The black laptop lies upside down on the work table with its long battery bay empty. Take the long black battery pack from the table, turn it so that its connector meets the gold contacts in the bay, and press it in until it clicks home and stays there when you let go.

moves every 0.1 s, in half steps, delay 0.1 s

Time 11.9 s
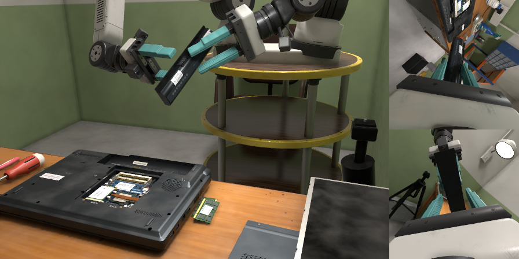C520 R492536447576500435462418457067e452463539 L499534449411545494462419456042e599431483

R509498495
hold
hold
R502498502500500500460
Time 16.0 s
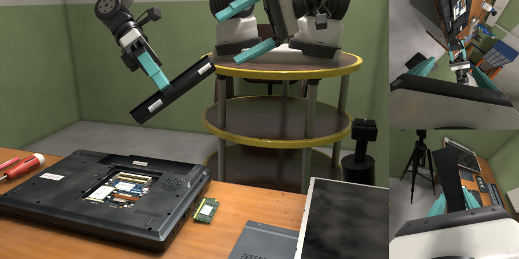C520 R485549434549562439475442422050e473441530 L517523449411545495462418457110e610422494

R484516484529512518500
R484516484527512520500
R484516484527512520500
R484516486527512518500
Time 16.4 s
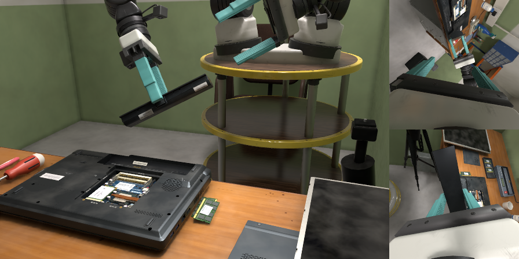C520 R480554430531582452475458413050e489437520 L517523449411545495462418457110e610422494

R484516486527512518500
R484516486527512520500
R484514486527512520500
R484514488529512520500
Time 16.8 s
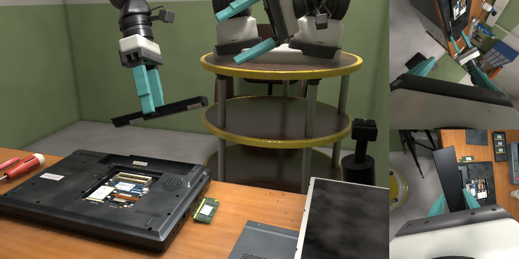C520 R476558426515594468472473408050e504440508 L517523449411545495462418457110e610422495

R482514488529512520500
R482520486527512518500
R479534483527512518500
R481546481520508515500
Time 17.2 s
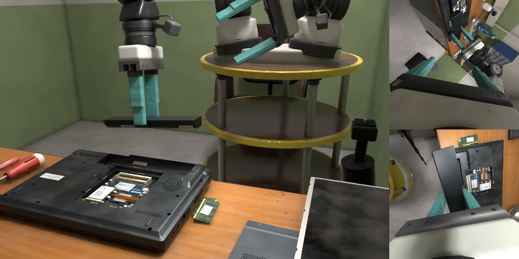C520 R472563423499599489466489407050e516452495 L517523449411545494462418457110e610422495

R485554482511504508500
R486548488505502503500
R493534493
R497516496
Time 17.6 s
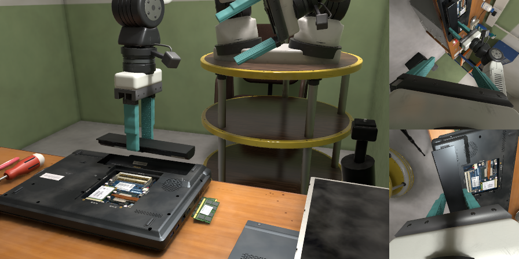C520 R469573419495600495464493407050e516463489 L517523449411545495462418457110e610422495

R500504500
hold
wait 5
R499494504 L498498502
hold
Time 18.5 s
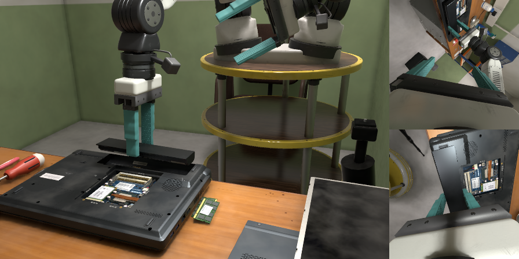C520 R469575419495600495464493407050e516465488 L517523449411545495462418457110e610422495

R498496502
hold
hold
hold
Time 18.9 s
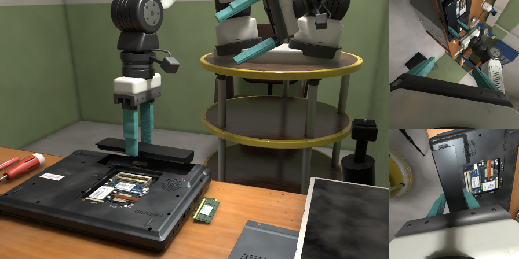C520 R469575419495600495464493407050e516465488 L517523449411545495462418457110e610422495

R498500502
R498506502498500500500
R497508505
R499506504
R500506502
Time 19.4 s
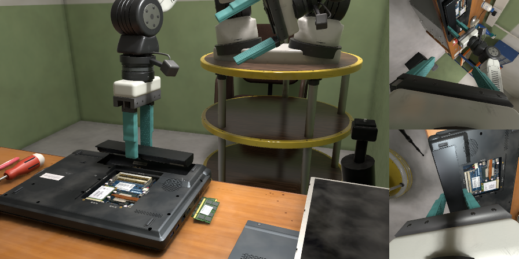C520 R468577419494600494464492407050e515466488 L517523449411545495462418457110e610422495

R502506500
R504504499
R506502501
R504504501
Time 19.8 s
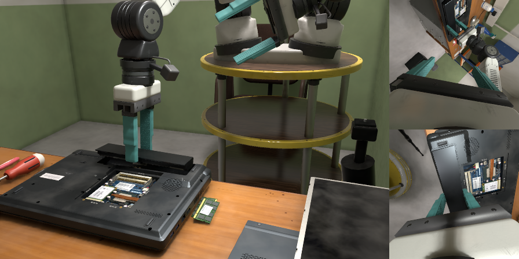C520 R469578419494600494464492407050e515467488 L517523449411545495462418457110e610422495

R502506502500500498500
R500506502499500496500
R498506502497500496500
R500506502
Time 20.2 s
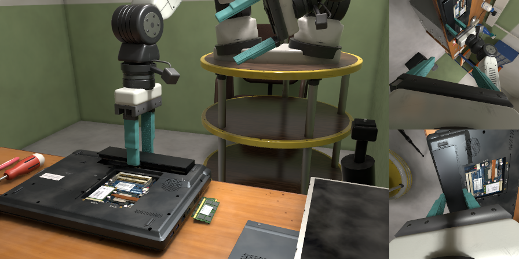C520 R469580419496600494464493407050e514468488 L517523449411545495462418457110e610422495

R499506504500500498500
hold
hold
hold
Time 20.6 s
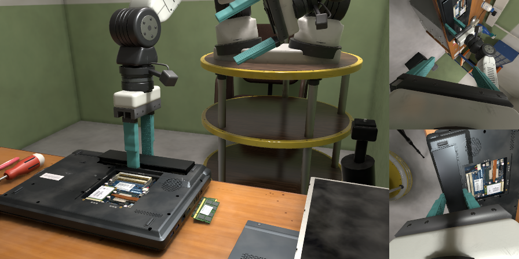C520 R469581419497600493464492407050e513468487 L517523449411545495462418457110e610422495

R500498502500500500510
hold
hold
hold
hold
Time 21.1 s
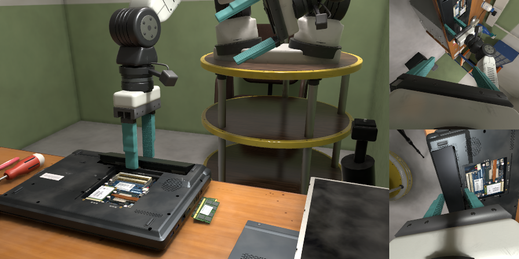C520 R469581419497600493464492407060e513468487 L517523449411545495462418457110e610422495

R500500502
R500494502
R501484504
R502480498504500497489
R504484489511500494500
R504490487512500496500
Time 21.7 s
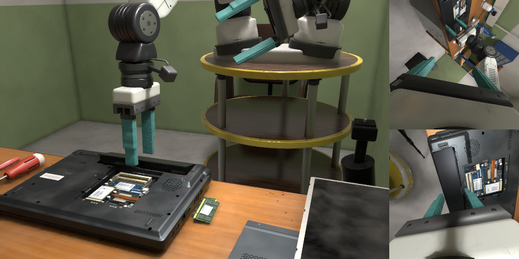C520 R469578418499600495464495407060e512471487 L517523449411545495462418457110e610422495

hold
hold
R500498502500500498500
R500498502500500498460
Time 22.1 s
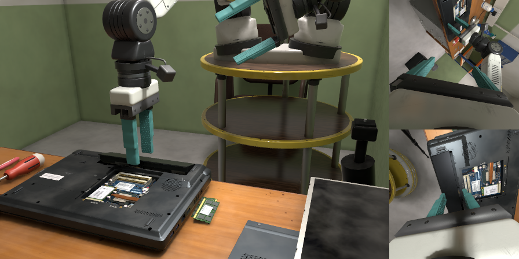C520 R470578417500600499464499407049e511473486 L517523449411545495462418457110e610422495

R500498502500500500460
R500498502500500500472
R501500504
hold
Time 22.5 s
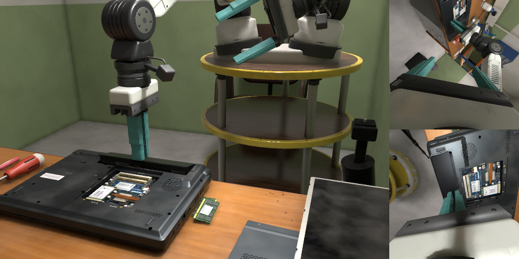C520 R470578417501600500464500407009e511473486 L517523449411545495462418457110e610422495

hold
hold
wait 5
R500500502
hold
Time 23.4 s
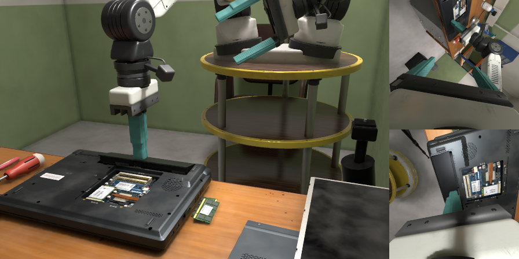C520 R470578417501600500464500407000e511473486 L517523449411545495462418457110e610422495

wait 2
R502500502
R502504502
R500508502
R500510502
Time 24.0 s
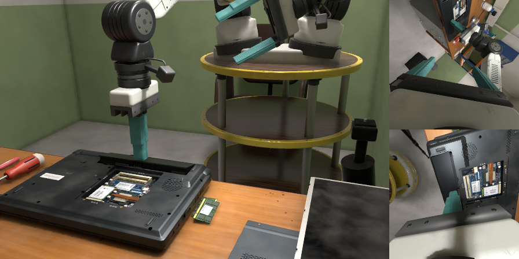C520 R470579416501600500464500407000e511474486 L517523449411545495462418457110e610422495

R501512504
R501514506500500500500
R501516508
R503514508
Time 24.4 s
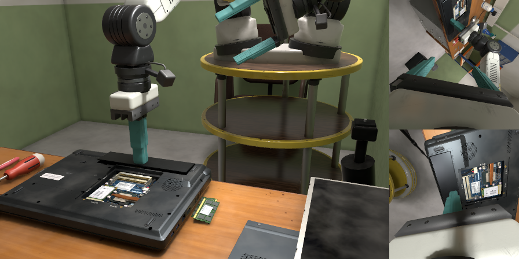C520 R470580416500600499464499407000e511475486 L517523449411545495462418457110e610422495

R501516506
R503520506
R503524506
R503528506
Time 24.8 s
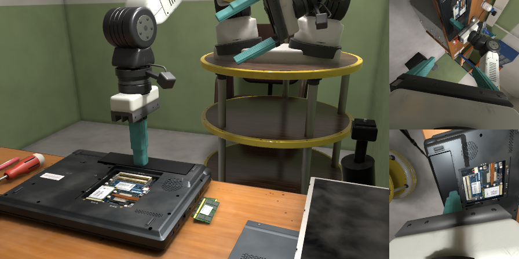C520 R470581416500600499464499407000e511476485 L517523450411545495462418457110e610422494

R503530506500500500500
R500500502
R501500504
hold
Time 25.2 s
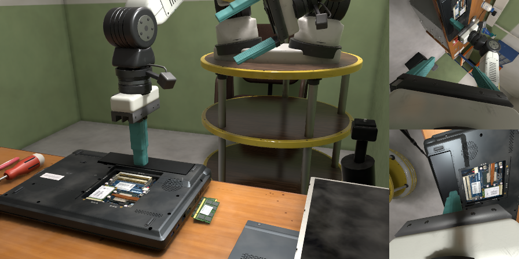C520 R470581416500600500464500407000e511476485 L517523449411545495462418457110e610422494

hold
hold
hold
R501498508500500500512
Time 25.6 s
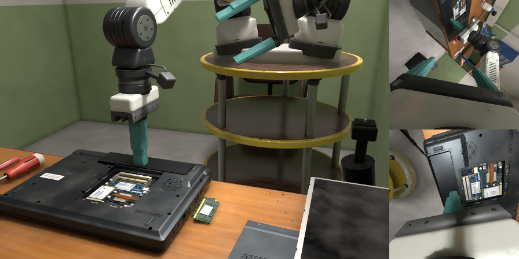C520 R469581416500600499464499407000e511475485 L517523449411545495462418457110e610422495

R501490508
R501480506500500498540
R501462506497502496540
R502450512495508493540
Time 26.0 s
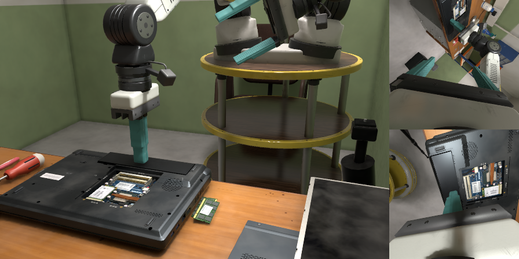C520 R470579416500600499464499407000e511473486 L517523449411545495462418457110e610422495

R501450518492514487540
R500458526489520481534
R500466528487524478500
R502470526484524476513
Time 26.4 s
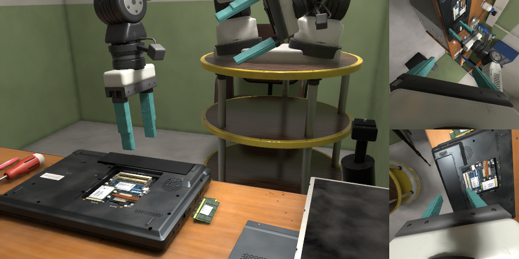C520 R470570420509599492454497411074e508463491 L517523449411545495462418457110e610422495

R500472526484522476500
R500472528485522478512
R500472526487522478500
R502472526487522478508
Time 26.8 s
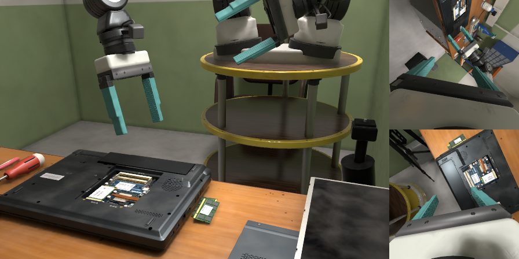C520 R470563426525594476437497422099e498450502 L517523449411545495462418457110e610422494

R499476522487520482500
R499480518490516485503
R500488514494510489500
R501492510497506492500
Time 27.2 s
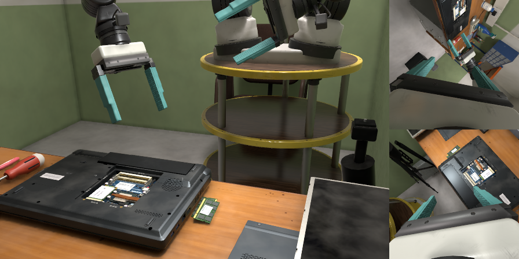C520 R470558430532588465427499431110e494446508 L517523449411545495462418457110e610422494

hold
hold
R500498502
hold
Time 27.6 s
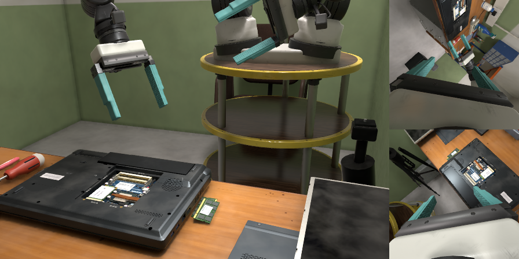C520 R470558431534587463426501433110e492445510 L517523449411545495462418457110e610422494

hold
hold
hold
hold
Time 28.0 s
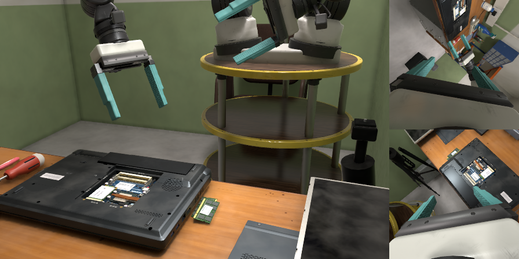C520 R469558431534587464426501433110e492445510 L517523449411545495462418457110e610422494

hold
hold
hold
hold
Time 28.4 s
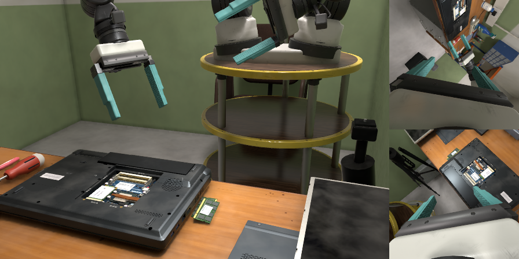C520 R469558431534587464426501433110e492445510 L517523449411545495462418457110e610422494

done
